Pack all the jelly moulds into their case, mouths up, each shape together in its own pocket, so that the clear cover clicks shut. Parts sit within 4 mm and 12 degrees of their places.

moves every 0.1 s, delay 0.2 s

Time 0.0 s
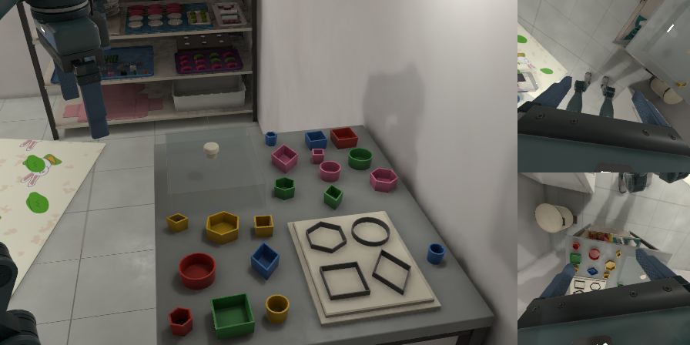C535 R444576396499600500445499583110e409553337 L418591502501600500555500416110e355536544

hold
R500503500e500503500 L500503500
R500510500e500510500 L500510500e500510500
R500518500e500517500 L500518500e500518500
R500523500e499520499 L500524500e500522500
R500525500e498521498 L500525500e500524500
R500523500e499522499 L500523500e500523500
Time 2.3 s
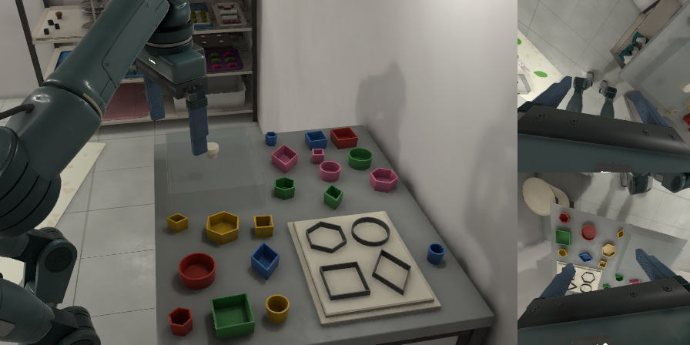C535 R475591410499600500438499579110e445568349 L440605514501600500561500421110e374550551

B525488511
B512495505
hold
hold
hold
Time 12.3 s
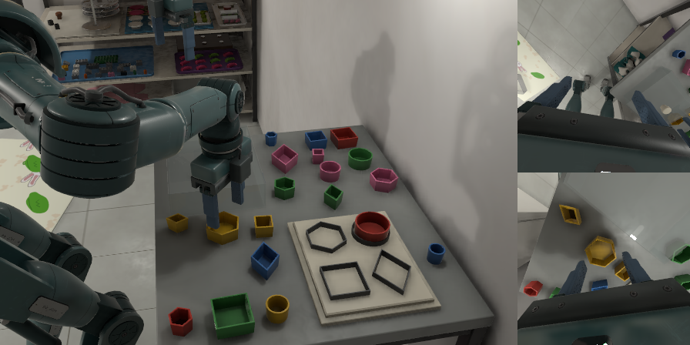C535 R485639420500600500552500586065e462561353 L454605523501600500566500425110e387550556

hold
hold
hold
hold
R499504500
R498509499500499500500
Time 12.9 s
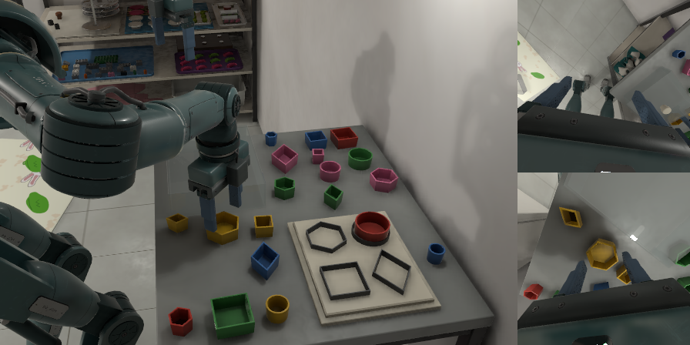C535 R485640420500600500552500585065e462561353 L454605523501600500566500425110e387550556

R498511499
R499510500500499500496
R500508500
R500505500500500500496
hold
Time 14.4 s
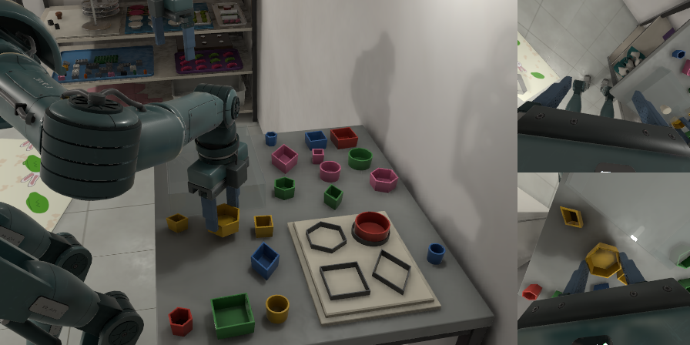C535 R484639420501600500551500586055e462562353 L454605523501600500566500425110e387550556

R544495493500495501500
R556499491500493500500
R561501490500492500500
R562501489500492500500
R555503490499493500500
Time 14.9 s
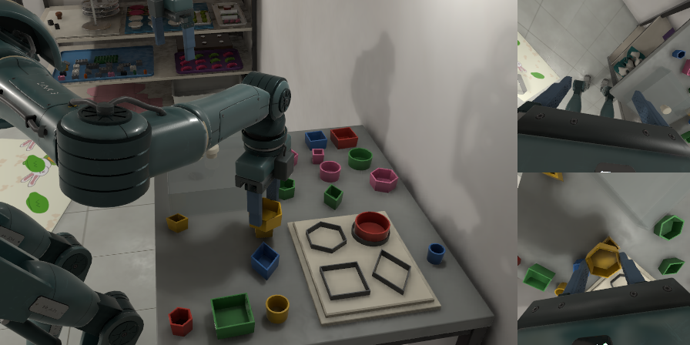C535 R506635416499600500543500590055e464565355 L454605523501600500566500425110e387550556

R544504492499495499500
R528504496500497499500
R515503498500498499500
hold
hold
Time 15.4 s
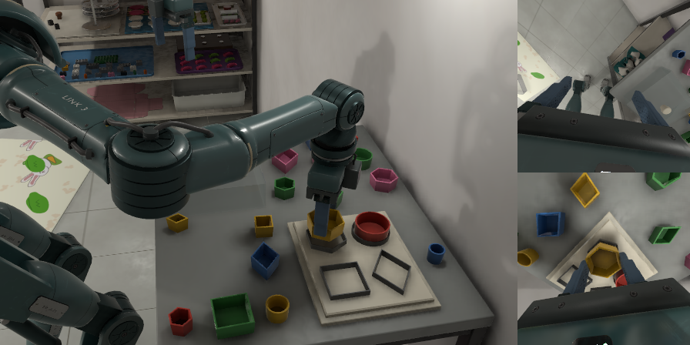C535 R528636413499600501534500594055e472576364 L454605523501600500566500425110e387550556

hold
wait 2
R499503499
R498506499500501500500
R498509500
R499510500
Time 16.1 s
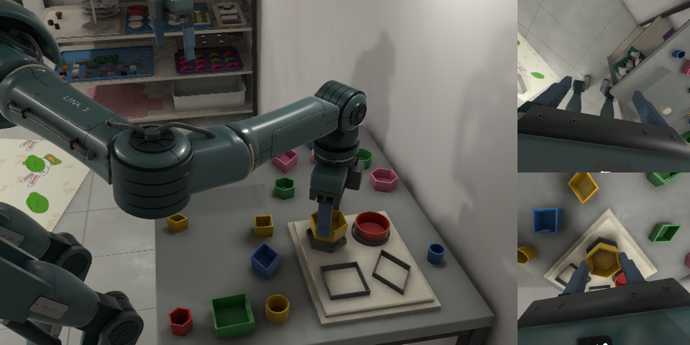C535 R530637412500600500533500594055e472577365 L454605523501600500566500425110e387550556

R500509500
R500506500
hold
hold
hold
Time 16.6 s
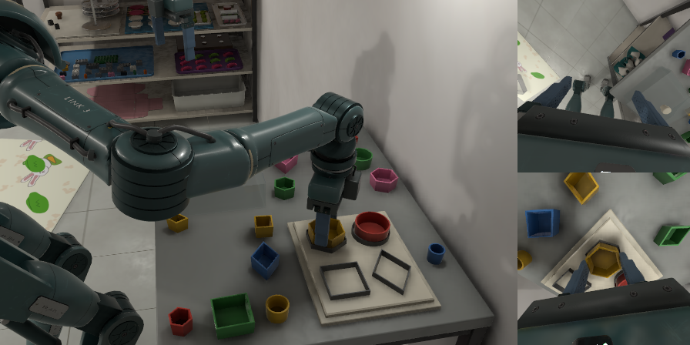C535 R529641412500600500534500594055e472577365 L454605523501600500566500425110e387550556

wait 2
R500501500500500501510
R500501500500500501507
R500501501500500500500
hold
R500498500
R500494499
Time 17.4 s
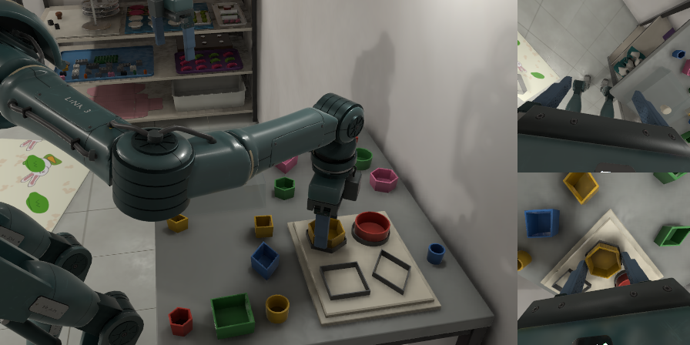C535 R529642412500600500534500594062e472577365 L454605523501600500566500425110e387550556

R500489499
R499484499500501500500
R494485494500505500503
R486492486500511500500
R476497475500517500500
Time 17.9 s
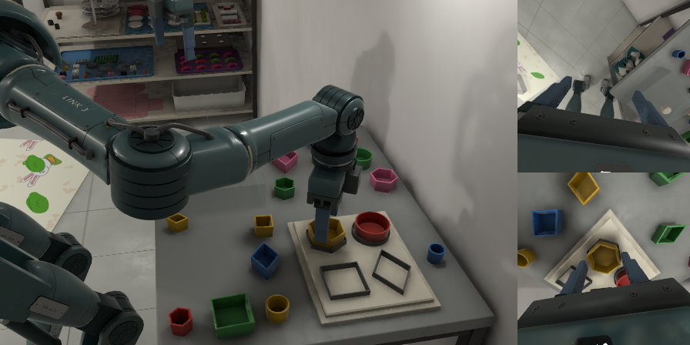C535 R529637412500600500535500594062e472576364 L454605523501600500566500425110e387550556

R468499465500524500500
R462499459500528500500e465454472
R458500457500530500500e462454477
R458501456500531500500
R458503456500531500500
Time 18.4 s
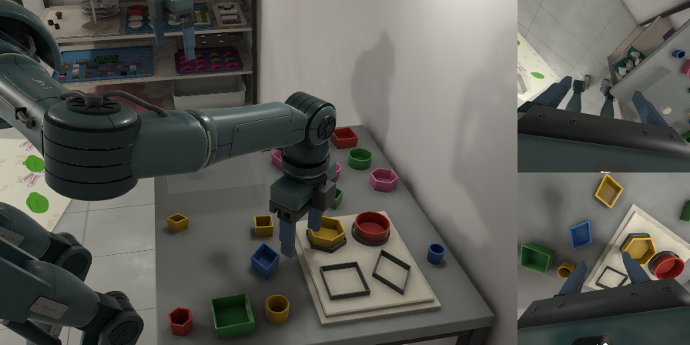C535 R515635398500600500565500576065e460559352 L454605523501600500566500425110e387550556

R461506460500528500500
R467510466500524500500
R476510475500517501500
R486508486500510501500
R494504494500504500500
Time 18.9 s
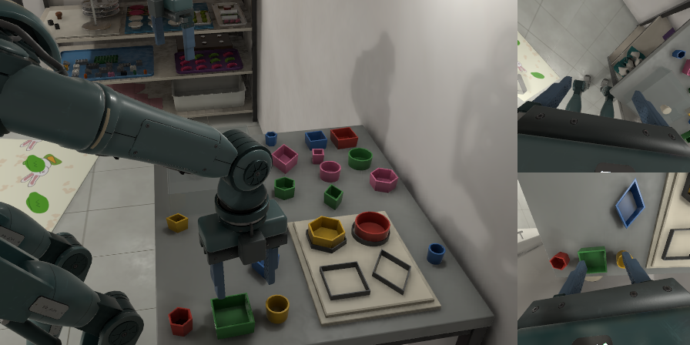C535 R494638376501600500595499531065e441540346 L454605523501600500566500425110e387550556

R498502498
hold
hold
hold
hold
R501505500500501500500
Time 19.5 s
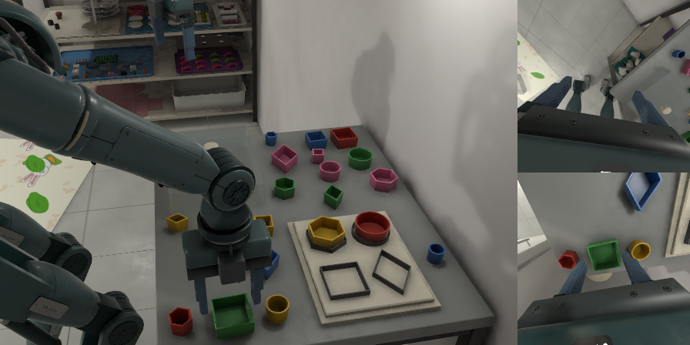C535 R490640372500600500598500522065e439538346 L454605523501600500566500425110e387550556

R502510501
R502512501
R501510500500500500496
R500507500
R500504500
R500502500500500500496
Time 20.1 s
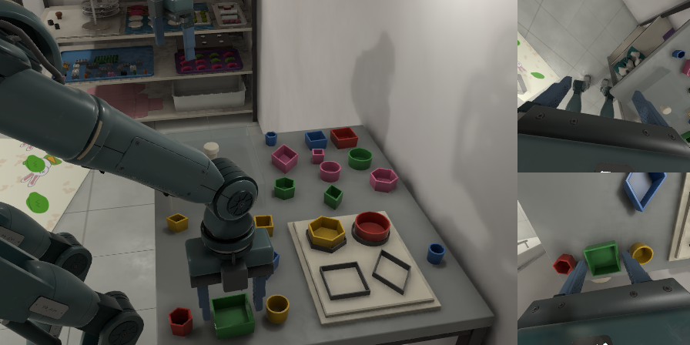C535 R491644372500600500598500521063e441540346 L454605523501600500566500425110e387550556

hold
R500500500500500500496
hold
hold
R500500500500500500496
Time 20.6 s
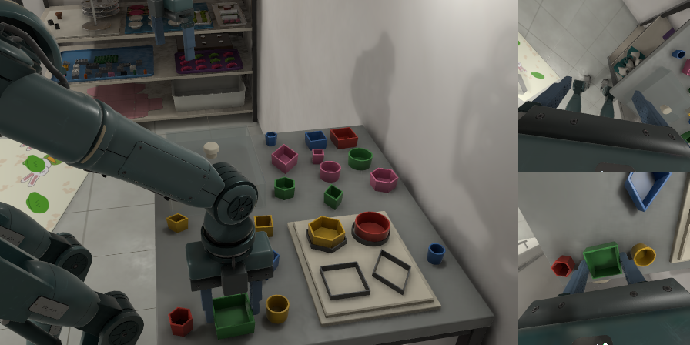C535 R491645372500600500598500521055e442540346 L454605523501600500566500425110e387550556

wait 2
R500495500
R500489500
R501480500e488495497
R504476502
R515480505500501500500
R528489510
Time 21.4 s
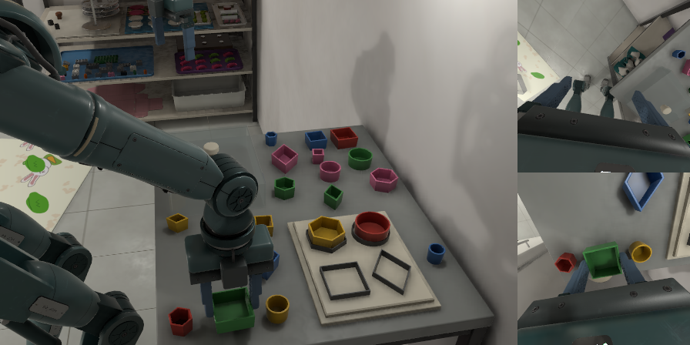C535 R491641372500600500598500521055e439539346 L454605523501600500566500425110e387550556

R542496515500501500500
R552499519500502500500
R558501522500502500500
R558502522500502500500
R552503518
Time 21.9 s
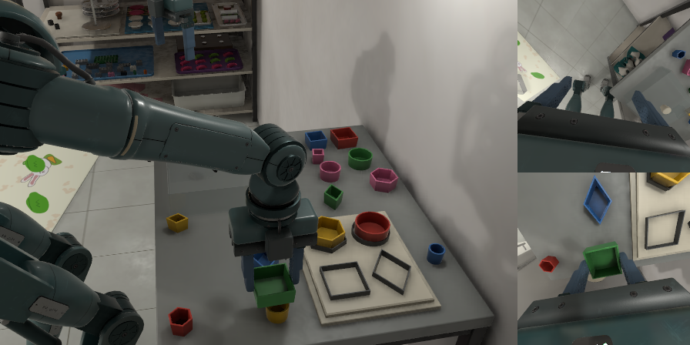C535 R508635378500600500598500520055e449547348 L454605523501600500566500425110e387550556

R541504514500501499500
R526504509
R513503505
R505501502
hold
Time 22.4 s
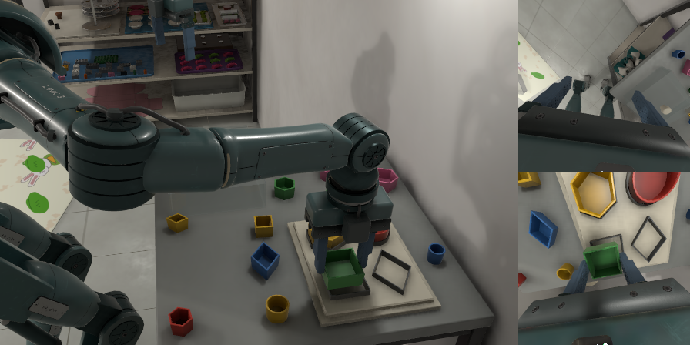C535 R532636387499600501598501518055e466568357 L454605523501600500566500425110e387550556

hold
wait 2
R501502500500501500500
R502505500
R502509500
R501510500
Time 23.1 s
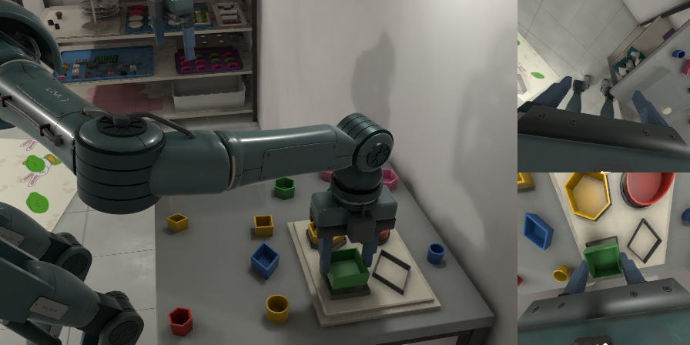C535 R534637388500600500598500518055e467569357 L454605523501600500566500425110e387551556

R500509500
R499506500
hold
R500501500
hold
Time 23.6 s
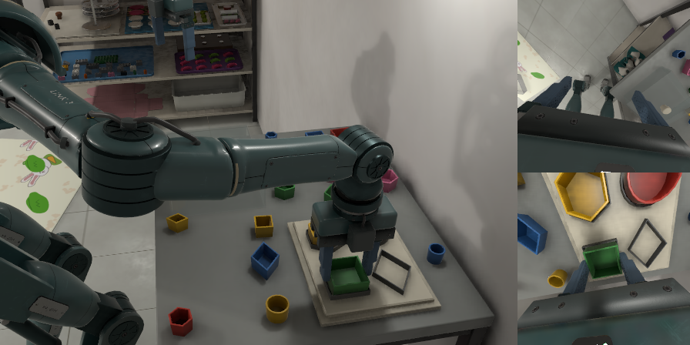C535 R534641388500600500599500517055e467571358 L454605523501600500566500425110e387551556

hold
hold
R500501500500500500510
R500500500500500500507
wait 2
R500498500
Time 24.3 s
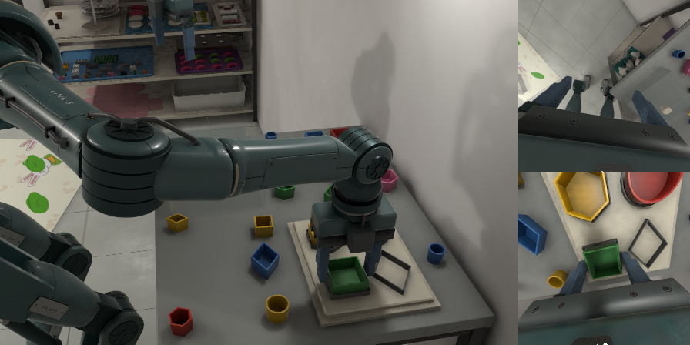C535 R534641388500600500599500517062e467571358 L454605523501600500566500425110e387551556

R500495500
R500489501
R501483502500499500500
R502484509499497500497
R505491521498494500500
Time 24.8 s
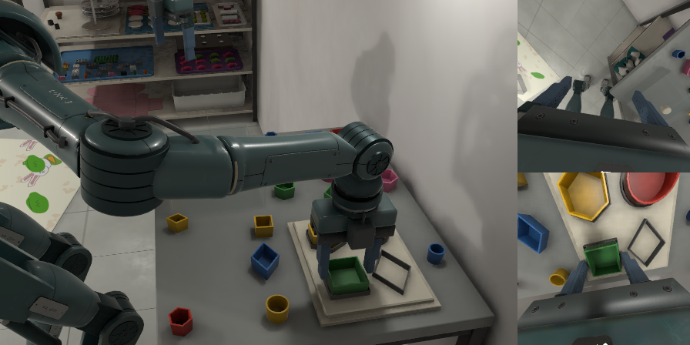C535 R534640388500600500599500517062e467570358 L454605523501600500566500425110e387551556

R508498537497489500500
R511501550497485499500
R513501559497482499500
R514500563497481499500
R514500564497480498500
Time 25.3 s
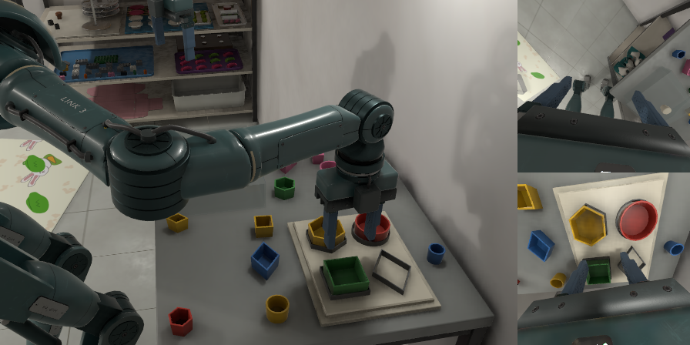C535 R537635403501600497595500533059e473578366 L454605523501600500566500425110e387550556

R514500565497480498500
R514500564497480498500
R513501564497481497500
R514503565497481497500
R514506565498480497500
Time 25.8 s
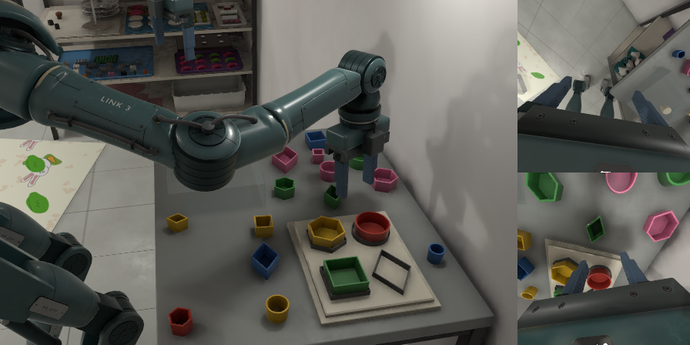C535 R545635437506600492576501565059e485587394 L454605523501600500566500425110e387550556

R513508559499481497500
R510511550499484497500
R507510535499489498500
R505508520500494499500
R503504508500498499500
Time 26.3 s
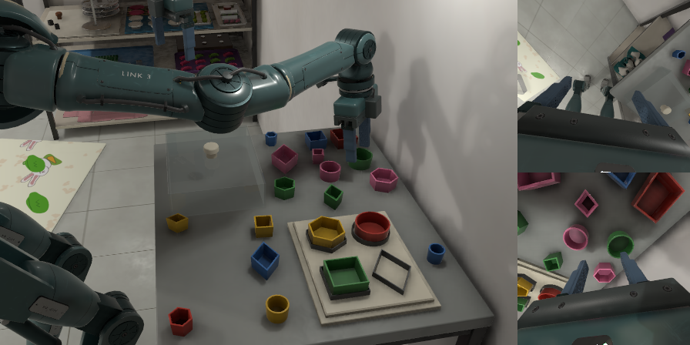C535 R552637469514599492550500586059e486584427 L454605523501600500566500425110e387550556

R501502502
hold
hold
hold
hold
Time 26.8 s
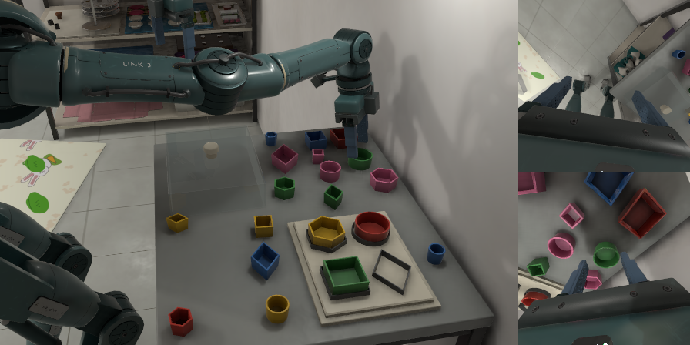C535 R554639474516598492546500589059e485583435 L454605523501600500566500425110e387550556

R503502500
R505504500
R504505500500499500500
R503506500
R502506500
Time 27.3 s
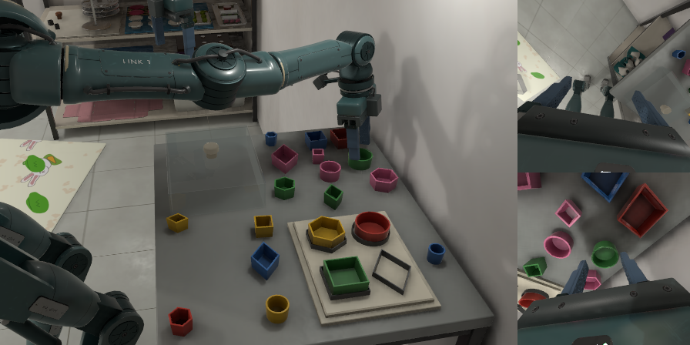C535 R555641474515598492546500589059e484582437 L454605523501600500566500425110e387551556

R500507501500500500496
R500505500
R500503500500500500496
R500501500
R500501500500500500496
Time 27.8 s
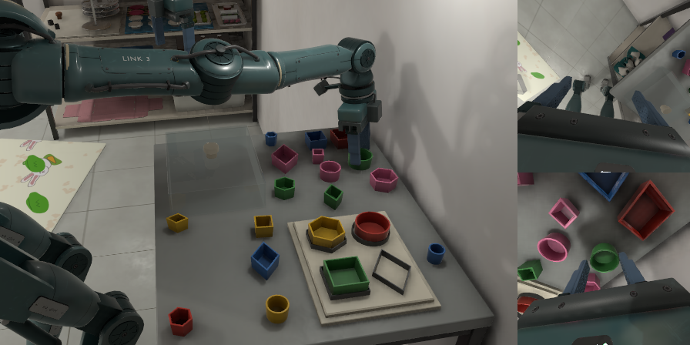C535 R556644474515598492545500589055e483582441 L454605523501600500566500425110e387551556

hold
hold
R500495500
R500488498500500500506
R500478490
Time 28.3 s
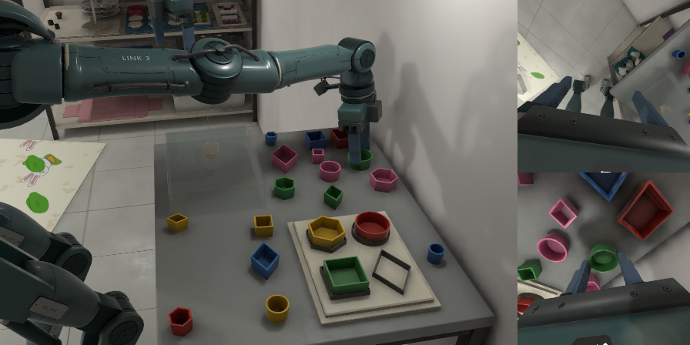C535 R556643474516598492545500589050e482582442 L454605523501600500566500425110e387550556

R500471480
R498472465
R496478453
R495489443501501500500
R495496440
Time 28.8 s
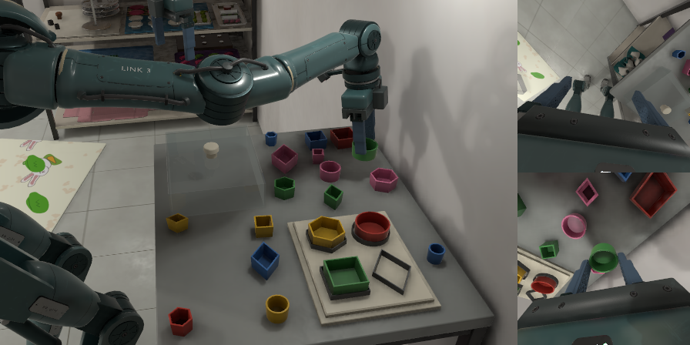C535 R555631463516598492545500589050e487582425 L454605523501600500566500425110e387551556

R494500439
R494501440
R495500442
R495501446
R496502460
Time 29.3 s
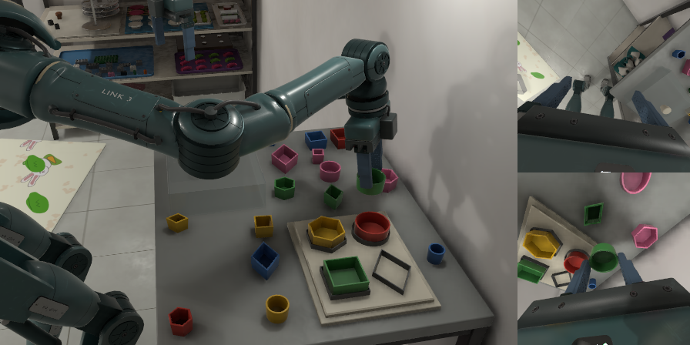C535 R551630432516598493545499589050e485583392 L454605523501600500566500425110e387551556

R498503474
R499503487
R500503495
R500501499
hold
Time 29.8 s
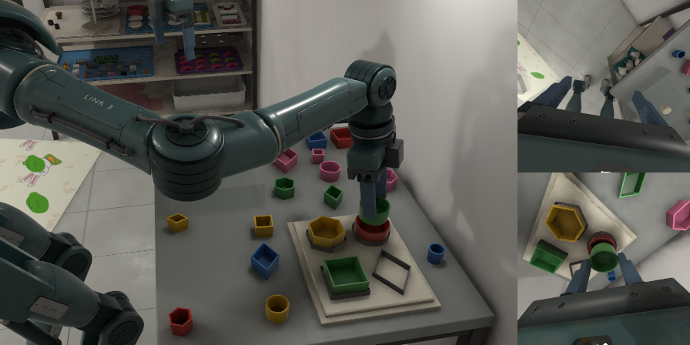C535 R550631416515599493545500589050e480581378 L454605523501600500566500425110e387551556

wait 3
R499503500
R498507501500499500500
R499510500
R500511500
R500511500
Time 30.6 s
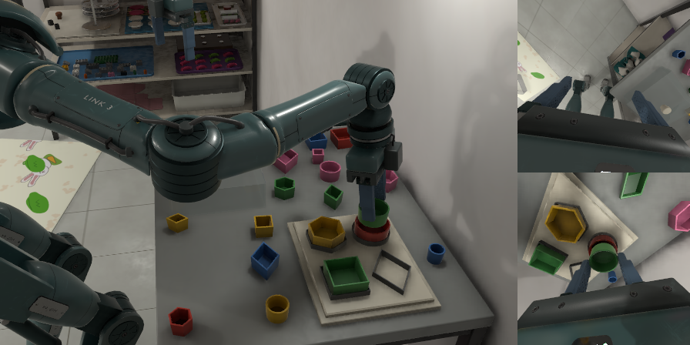C535 R549632416515599493545500589050e480581377 L454605523501600500566500425110e387550556

R500510500
R500507500
R500505500
hold
hold
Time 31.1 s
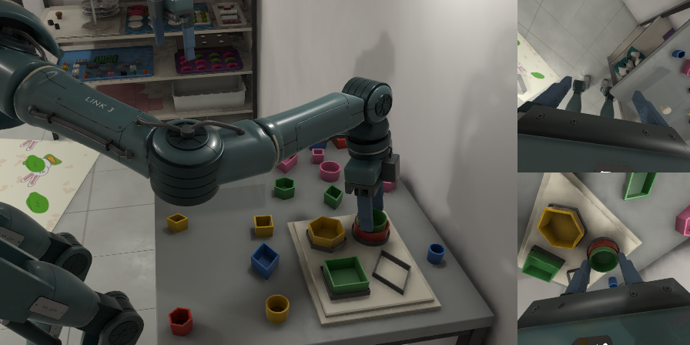C535 R549638416515599493545500589050e479582377 L454605523501600500566500425110e387550556

hold
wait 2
R500500500500500500510
R500500500500500500507
hold
hold
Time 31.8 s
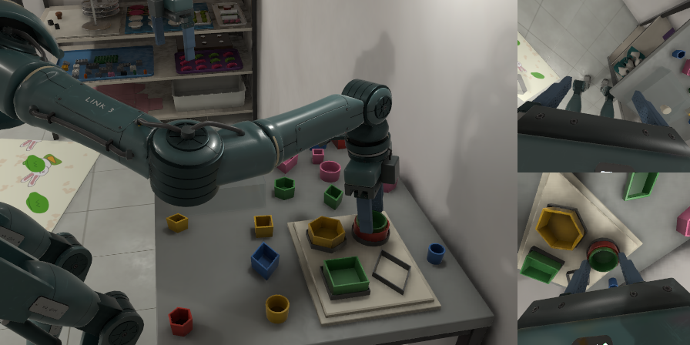C535 R549638416515599493545500589056e479583377 L454605523501600500566500425110e387551556

R500498500
R500495501
R502491506
R504489514500498500500
R508491527500496500500
R514496542499495500500
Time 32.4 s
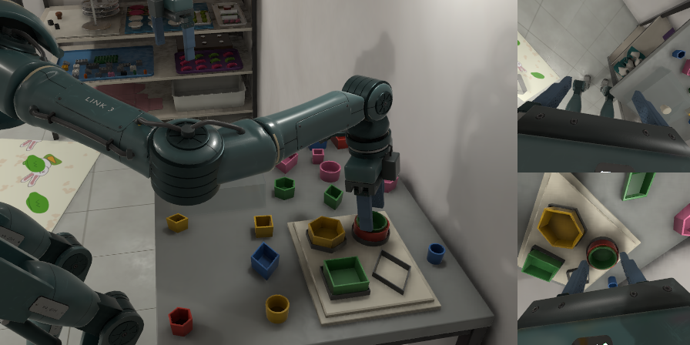C535 R549637416515599493545500589057e480582378 L454605523501600500566500425110e387551556

R517501554499493500500
R518505558500492500500
R517508555500493500500
R514512548500494500500
R510512534500495499500
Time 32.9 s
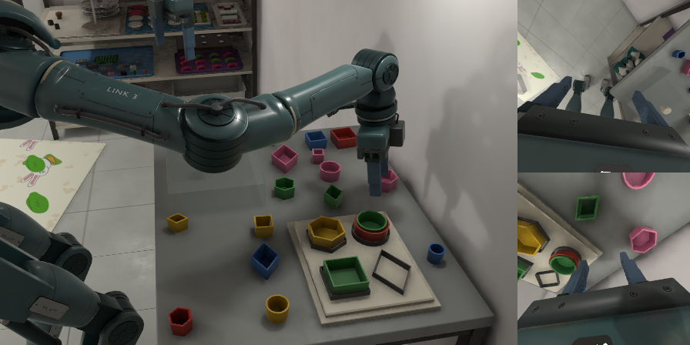C535 R557635440516599494535500594057e487584400 L454605523501600500566500425110e387550556

R506509519500497499500
R503505508
hold
hold
hold
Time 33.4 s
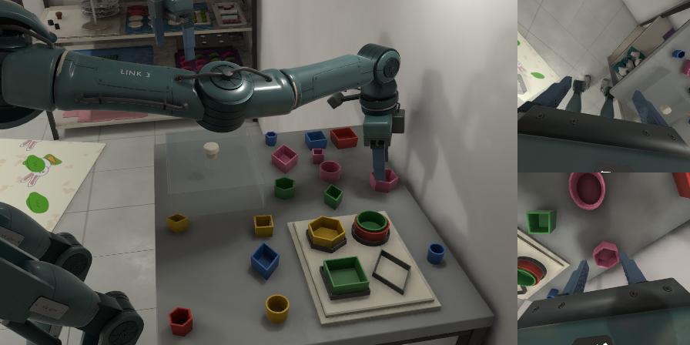C535 R562639455517599495528500596057e487583422 L454605523501600500566500425110e387550556

hold
hold
R503503500
R505505500
R505506501
R504505501
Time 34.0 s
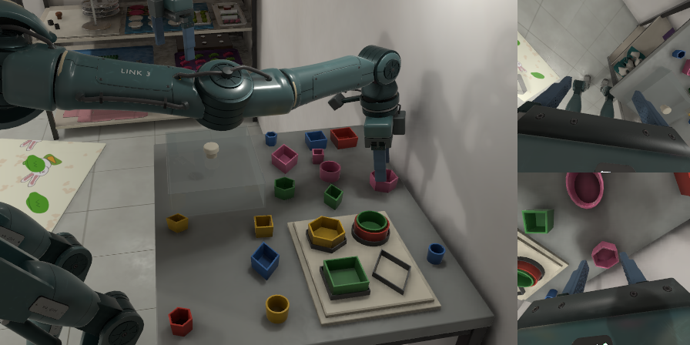C535 R563640455517598495529500596057e487583422 L454605523501600500566500425110e387551556

R502506501
R500507500499501500496
R500506499
R500503500500500500496
hold
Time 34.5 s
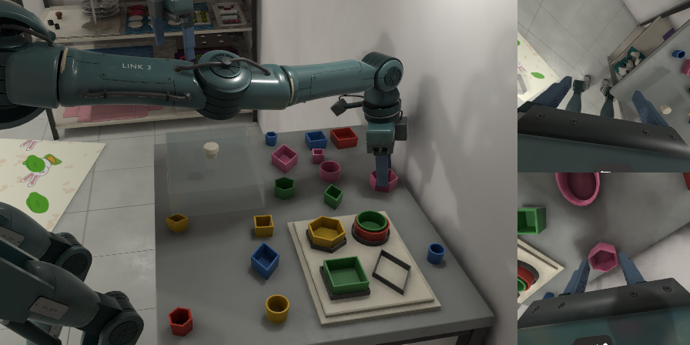C535 R564643456517598495529500596053e486582429 L454605523501600500566500425110e387550556

R500501500500500500496
R500500500
R500500500500500500496
hold
hold
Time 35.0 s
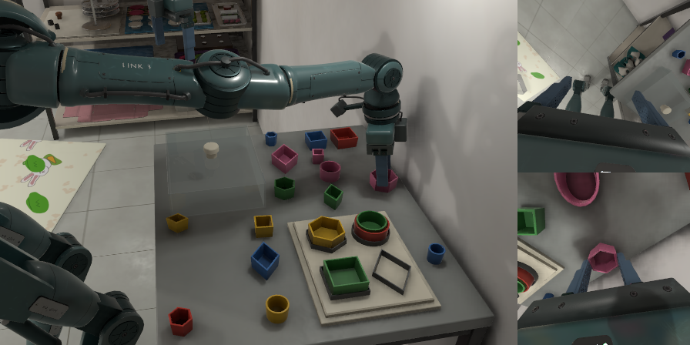C535 R564644456517598495529500596047e486582430 L454605523501600500566500425110e387550556

hold
R499494498
R496488494
R491481487
R486475481501501500500
R481474474
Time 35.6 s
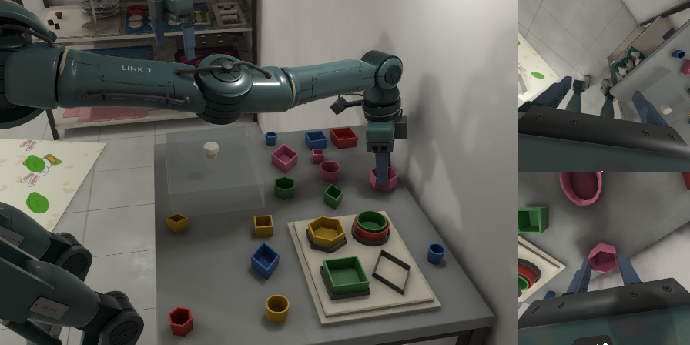C535 R564641455517598495529500596047e487583424 L454605523501600500566500425110e387551556

R473476465500502500500
R467482458
R465490454
R465497455501502501500
R465499455
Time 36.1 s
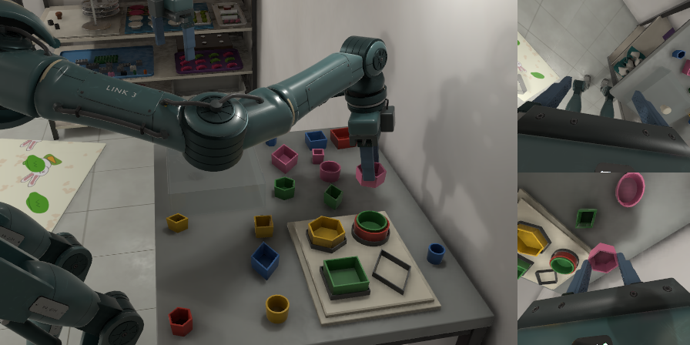C535 R551630439518598494531500595047e485583393 L454605523501600500566500425110e387551556

R468501459500501501500
R473504465500501501500
R480506474
R488505484
R495503493
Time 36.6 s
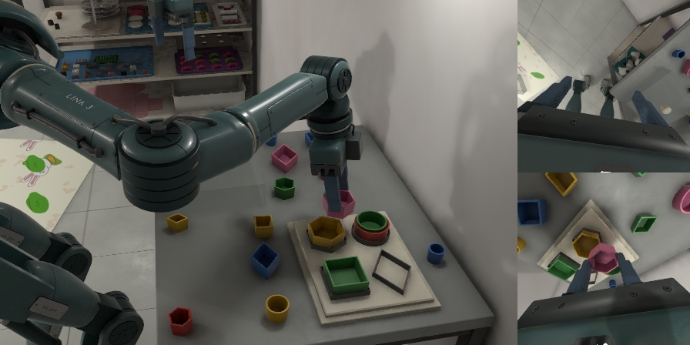C535 R534629418517598494533500595047e473575365 L454605523501600500566500425110e387551556

R498502498
hold
hold
hold
hold
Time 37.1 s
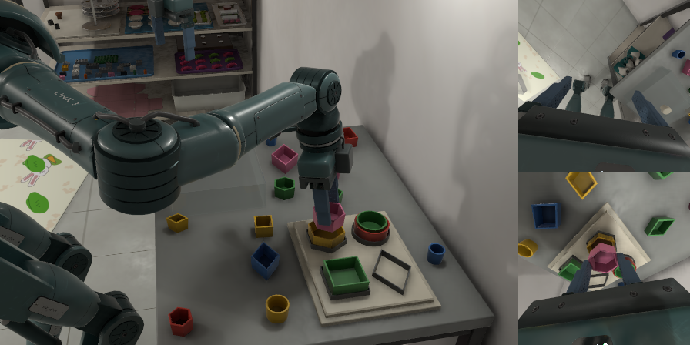C535 R529631412516599494533500594047e470572361 L454605523501600500566500425110e387551556

R499503500
R498507499
R498510499
R499510500
R500510500
R500510500
R500508500
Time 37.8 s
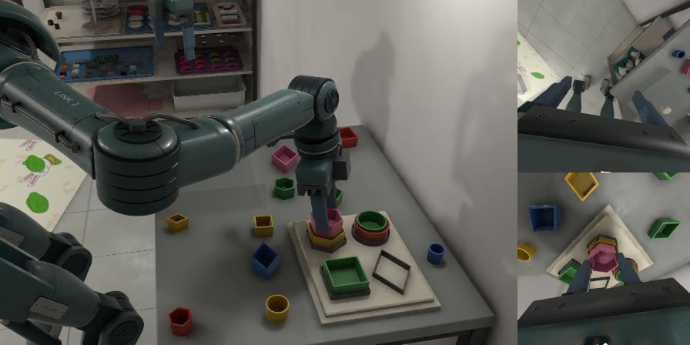C535 R529634412516599494533500594047e470572361 L454605523501600500566500425110e387550556

R500505500
hold
hold
hold
hold
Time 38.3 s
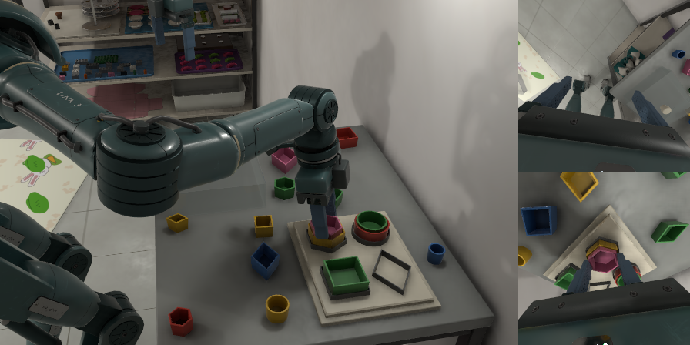C535 R529638412516599494534500594047e470573361 L454605523501600500566500425110e387550556

hold
R500500500500501500510
R500500500500501500507
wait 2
R500498501
R500495501
R498492505500501500500
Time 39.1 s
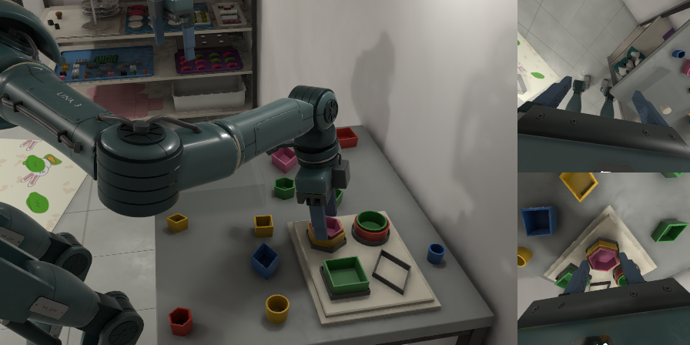C535 R529638412516599494534500594054e470573361 L454605523501600500566500425110e387551556

R497489513500503500500
R494490526500507501500
R491495539501512502500
R488500550502514503500
R486501556502515503500
